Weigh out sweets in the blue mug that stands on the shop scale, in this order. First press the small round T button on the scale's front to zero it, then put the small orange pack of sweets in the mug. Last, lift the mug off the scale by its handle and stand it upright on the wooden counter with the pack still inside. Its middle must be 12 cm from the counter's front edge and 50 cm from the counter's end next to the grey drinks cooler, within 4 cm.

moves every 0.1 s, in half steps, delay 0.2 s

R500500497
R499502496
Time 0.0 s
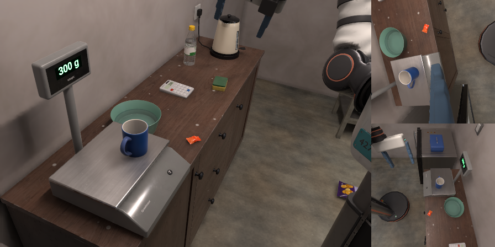C536 R546565429495590543591522464096e600523446

R490510490496496499500
R474524480489488500500
R456540468480480500500
R444556454470474499500
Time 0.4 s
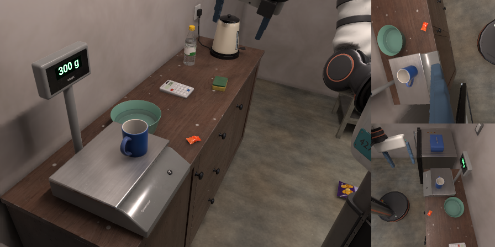C536 R544566428494591541592521466096e599523446

R434570439462470499500
R431582422452468501500
R432588406443470503500
R435590395436474505500
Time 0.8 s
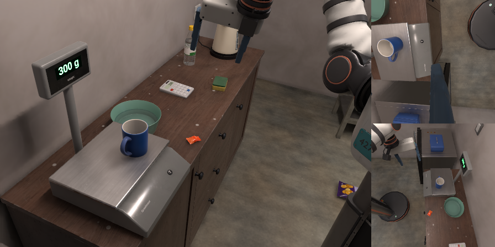C536 R532580417490598516597513481096e589528450

R439588388428480508500
R442580388422492511500
R444572395421504512500
R442564413424518512500
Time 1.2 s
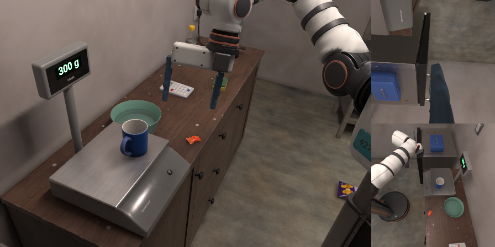C536 R518600394488593466599510494096e573542458

R440560438428532514500
R437562470435546512500
R439568505445558511500e536638515
R445578539458566506500e554624511
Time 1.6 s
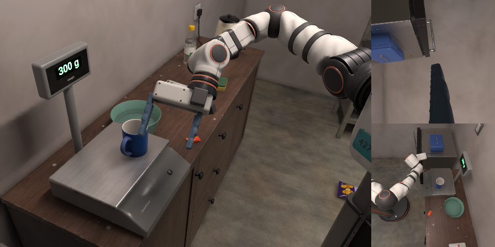C536 R505614379472561426596510472096e567568464

R458590566470570502500e565604502
R474598587482572499500
R494600600493570496500
R514598603500564492500
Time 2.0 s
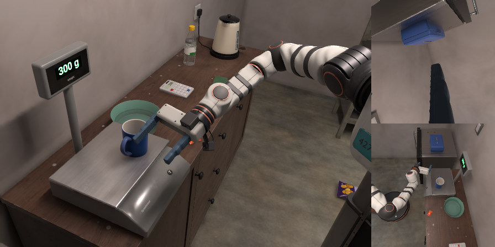C536 R494632389435538434571498429096e577594467

R528590600504558490500
R535578590507548490500
R536562572508538489500
R530544552507528490500
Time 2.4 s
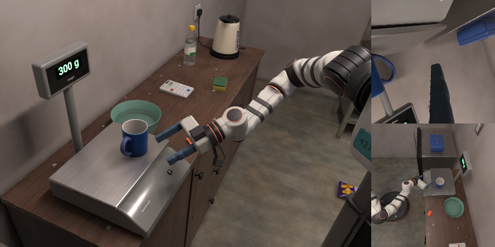C536 R498652411415542469532495405096e593607465

R519526529503516494500
R506512511
R501504501501502499500
hold
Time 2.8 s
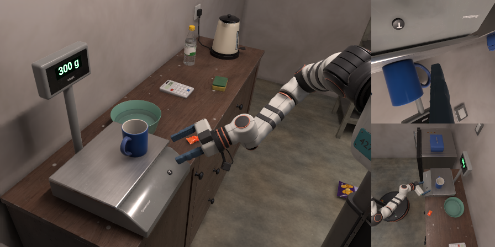C536 R503660421413547485515497401096e602610463

hold
hold
hold
R497502500500506494460
R497506503500512489460
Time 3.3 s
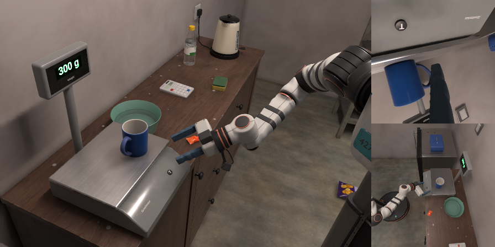C536 R503660421413548486515497401096e602610463

R500510503498518484460
R501514504500520480460
R501516504500522475460
R500518506498526473461
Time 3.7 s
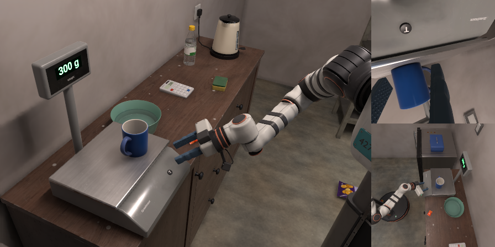C536 R503662422416554492506496400055e606617458

R501518507498528473500
R503516506498528473500
R503516506498526473500
R503514506498524473500
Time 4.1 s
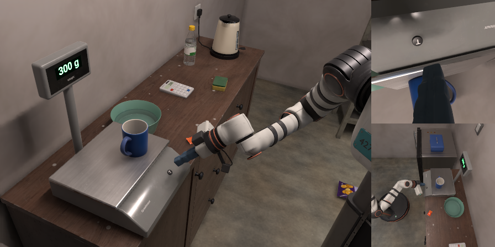C536 R503666424428569506487495401000e605628447

R501512504498522476500
R503510503500520480500
R503506503500514486500
R501504501501510490500
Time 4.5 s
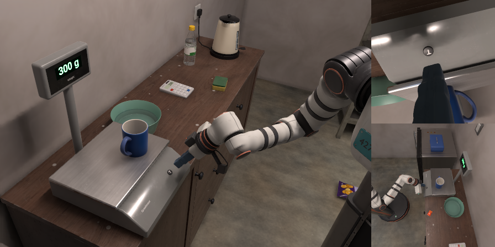C536 R504669425444581516469497405000e597634438

R501502501500506494500
hold
hold
hold
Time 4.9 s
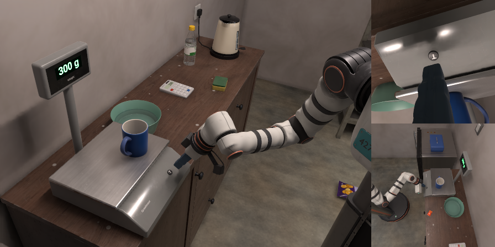C536 R504670426453586520461500408000e594636434

hold
R500500497
R501500496
hold
R500498497
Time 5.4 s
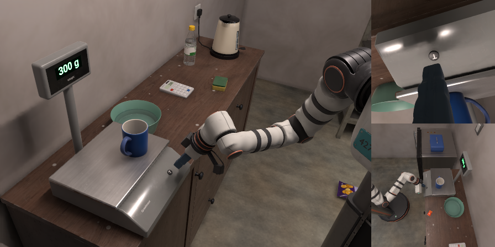C536 R504670426453586520461500408000e594636434

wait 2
R493512501
R486526503
R483530506
R484528504
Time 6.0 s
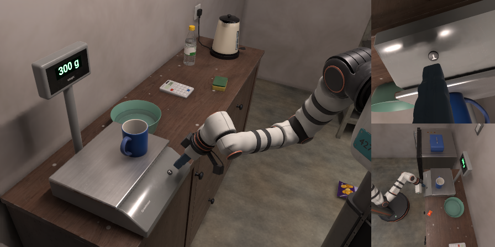C536 R503672426453586520461500408000e593637433

R487524504
R490518502
R492516503
R493514501
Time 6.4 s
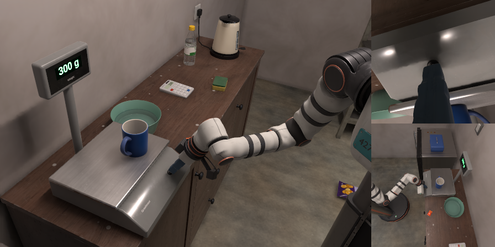C536 R500678428453586520461500408000e591637431

R497508500
R501500499
R510484496
R518466490
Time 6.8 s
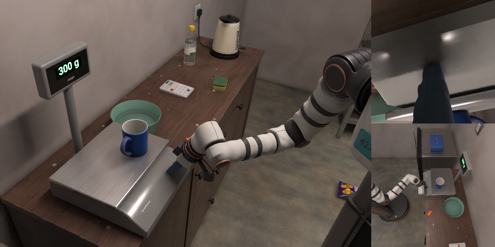C536 R499680428452586520461500408000e591637431

R522460488
R521464490
R513478493
hold
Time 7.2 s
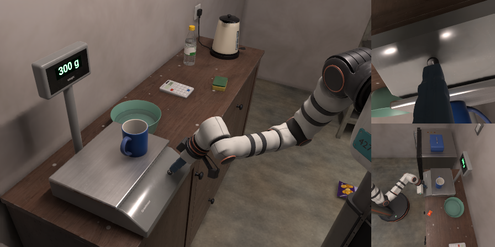C536 R502673427452586520461500408000e593637433

hold
hold
R507494515500508500540
R513492532500516500540
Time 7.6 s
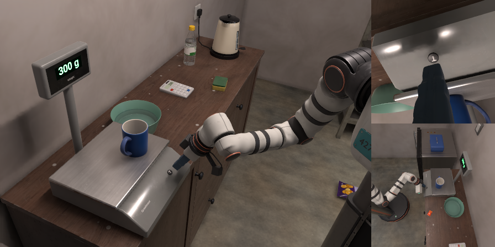C536 R503672426453586520461500408000e593636433

R518496548501520499540
R519498558501524499540
R518502568500528500528
R518508576500532500500
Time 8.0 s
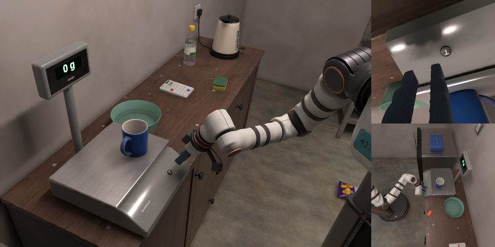C536 R505671433455586525452500412037e593633441

R519514580500534500500
R518520582501534499500
R517524583501534499500
R515526582501534499500
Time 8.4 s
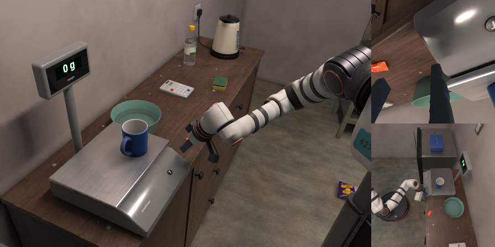C536 R510673452463586535430499428065e591615460

R512526576501532499500
R511524569500528500500
R511522558500524500500
R509518548501520499500
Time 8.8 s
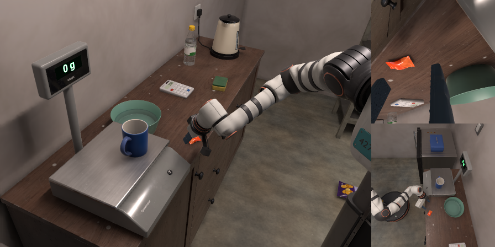C536 R512679468472586543416500446065e590611462

R506514534501514499500
R506510523500510500500
R503504511500506500500
hold
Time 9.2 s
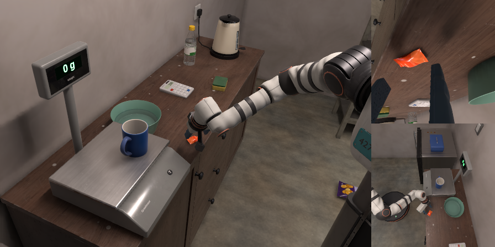C536 R514683479479586546409500459065e589612461

hold
hold
R497512506
R495526514
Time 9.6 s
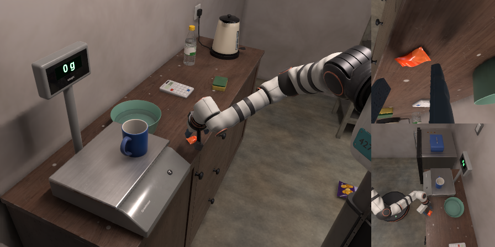C536 R514684481480586547408500461065e588612461

R493532516
R493530516
R495526514
R496522510
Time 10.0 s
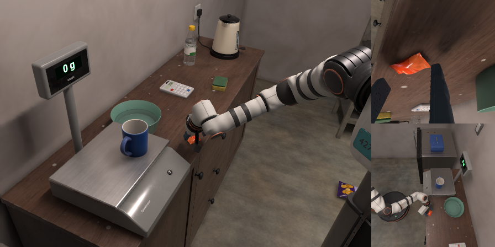C536 R513690484480586546408500461065e588618457

R499512504
hold
hold
hold
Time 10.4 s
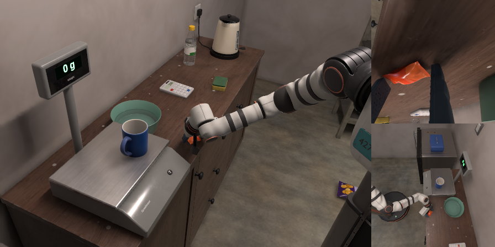C536 R512694486480586547408500461065e586622453

hold
R499498499500500500460
R499498499500500500460
R501500499500500500460
R501500499500500500490
R501498499500500500490
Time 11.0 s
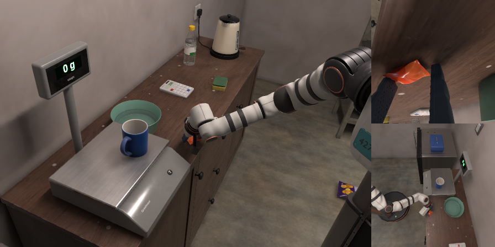C536 R512693486480586547408500461043e586622453

R500498497501500501490
R500500497501500501490
R501500499500500500476
R501498499
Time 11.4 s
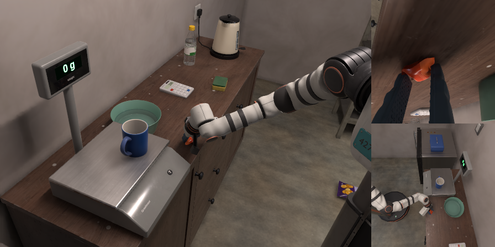C536 R512693486480586547408500461032e586622453

hold
hold
hold
R494490494500496500500
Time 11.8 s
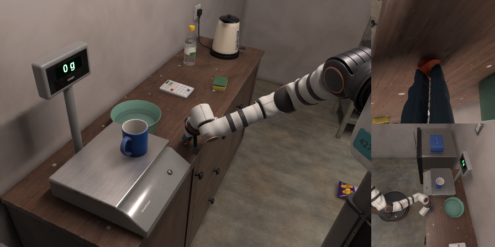C536 R512693486480586547408500461008e586622453

R486474492499488499500
R474456486500482497500
R462440479501478499500
R450428474501476501500
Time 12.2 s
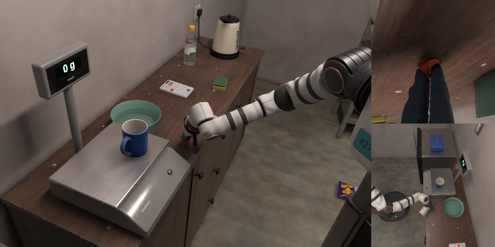C536 R510691485478586546409500457007e586620454

R442420471501480501500
R436414471501484501500
R433412471503486503500
R435414470504486504500
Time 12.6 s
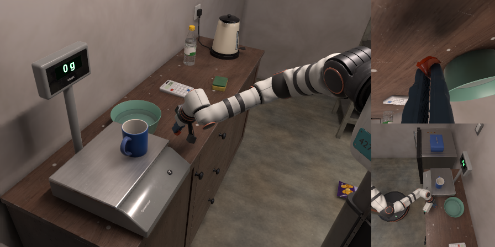C536 R498674479471586542418500442007e580612459

R435414470504486504500
R435416467504486504500
R435416464503484503500
R436420454503478500500
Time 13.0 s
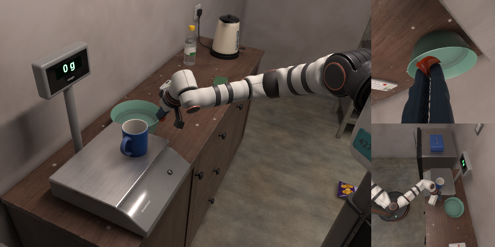C536 R485657474465584541424501435007e573613456

R441428440501472499500
R453444431499468496500
R469464428494466494500
R485482429493466493500
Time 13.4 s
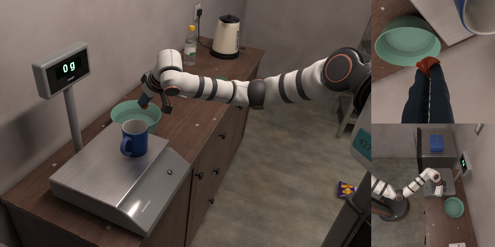C536 R470638462458584534439502421007e556615440

R496496435494468492500
R502506441494470492500
R505508449496476493500
R507506459496480493500
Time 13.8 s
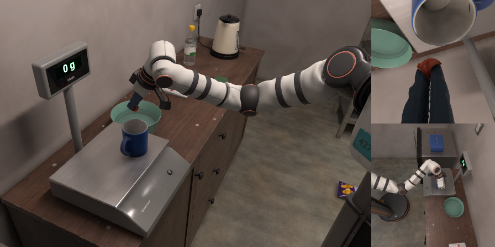C536 R467635449457588522458502409007e552615435

R505504472496486496500
R504502482497492497500
R503500491499496499500
hold
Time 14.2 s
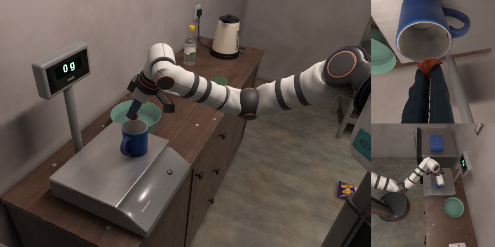C536 R468637440459590512472500404007e552616433

hold
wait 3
R504498499
R506498500
hold
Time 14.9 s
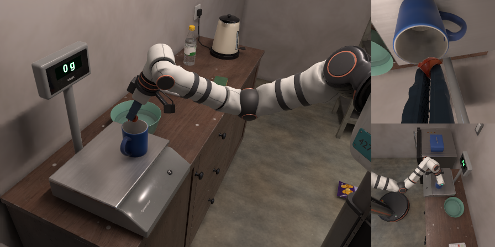C536 R468637439459591511474500403007e552616432

hold
hold
hold
hold
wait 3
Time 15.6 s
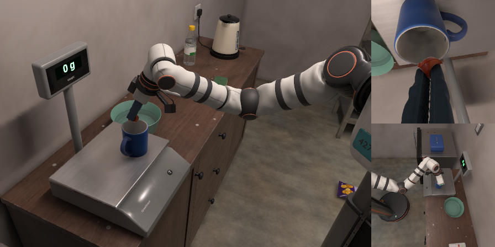C536 R468637440459591511474500403007e552616433

R501518499
R501538499
R501548499
R503548500
R501546499
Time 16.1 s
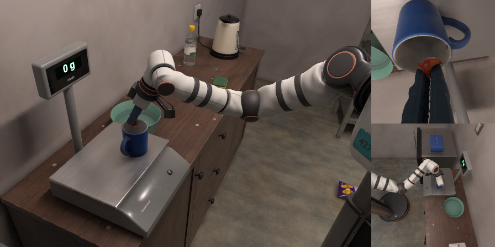C536 R468642440459591511474500403007e553618432

R503546497
R503538497
R503526500
R503512500
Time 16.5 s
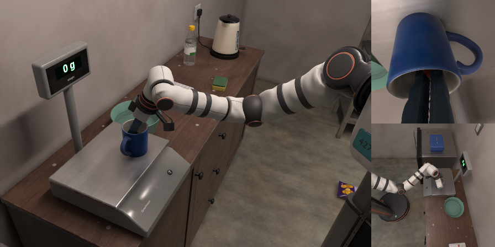C536 R468654440459591511474500403007e556621431

hold
R503498497
hold
hold
hold
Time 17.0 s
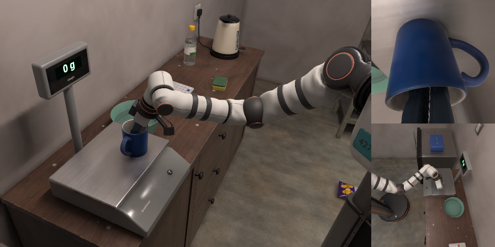C536 R468656440459591511474500403007e556622431

R501498499500500500511
hold
hold
hold
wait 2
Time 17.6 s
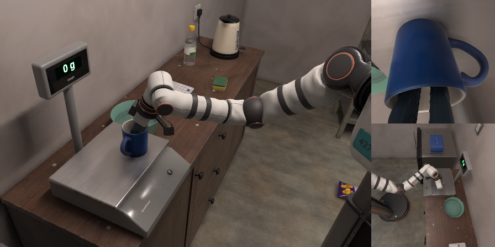C536 R468656440459591511474500403018e556622431

R506488497501500501500
R511468497501502504500
R516450496501502507500
R520436494501502507500
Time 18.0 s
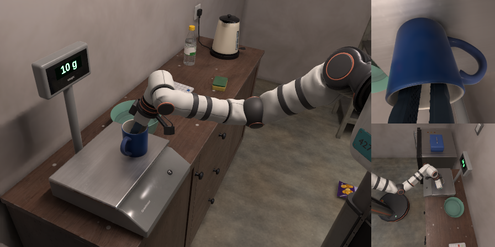C536 R468654439459590511474500403018e557622431

R520438480504504513500
R514458460507506521500
R506478442510506527500
R502492435512508531500
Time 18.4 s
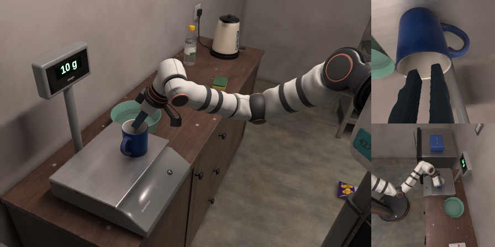C536 R472642436451586515471501404018e560622436

R498504439512508531500
R495512448512508531500
R494522463512508531500
R491534480510508530500
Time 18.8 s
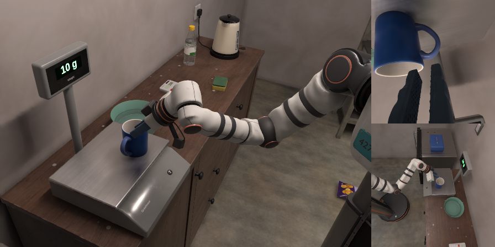C536 R472641424435571525465502406018e565632422

R490540493509506528500
R489538500507506524500
R492532503506504517500
R494526500504502513500
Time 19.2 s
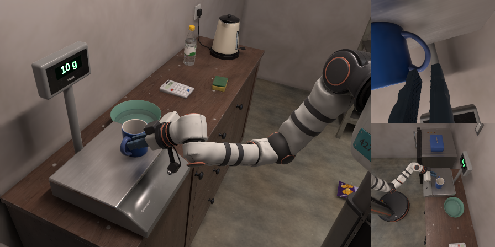C536 R469648420423554534460501408018e574637412

R499516499503502508500
R500506497501500504500
R501500499
hold
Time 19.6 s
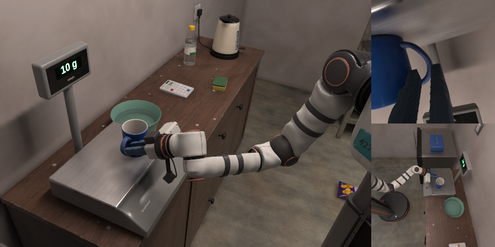C536 R468653421420547537458500409018e576638411

hold
R492502503500500500505
R485508507
R482510507
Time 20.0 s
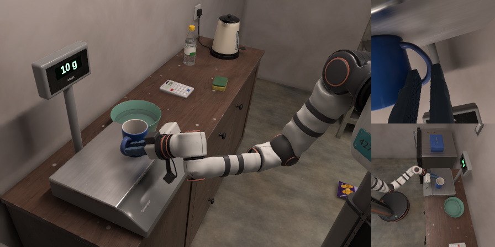C536 R468653421420547537458500409018e577639412

R482510507
R483510509
R483510509
R483508506
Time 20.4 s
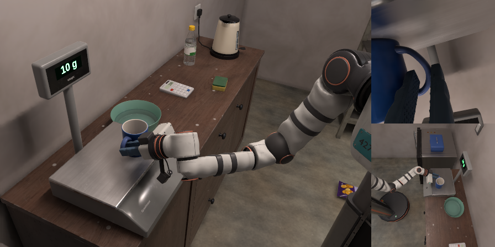C536 R463656423420547537458500409023e572637412

R487506504
R494504503
hold
hold
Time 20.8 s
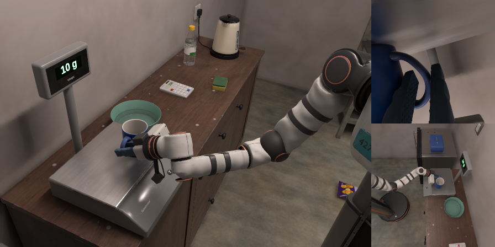C536 R460657425420547537458500409023e570636412

R501498499500500500477
hold
hold
hold
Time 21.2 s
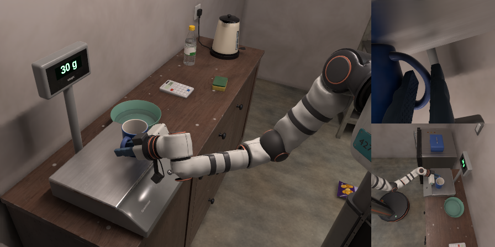C536 R459657425420547537458500409023e570636412

hold
hold
R503498500
R504490501506500500500
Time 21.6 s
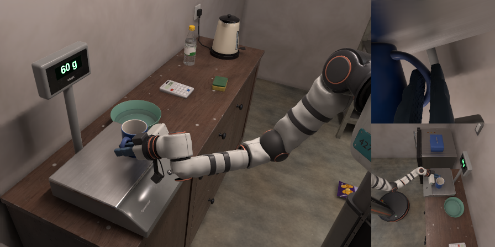C536 R459657425420547537458500409013e570636412

R507478507513500498500
R511464514518500498500
R520458525521500498500
R535470551516498498500
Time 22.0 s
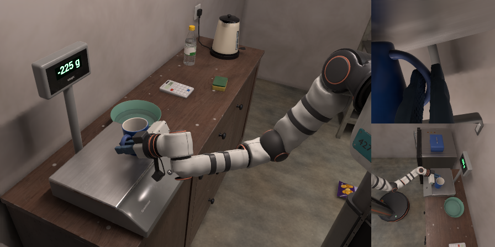C536 R460654427420545540458507409012e570636413

R552484576506494500500
R562492588503494500500
R565496591503494500500
R563506587503494500500
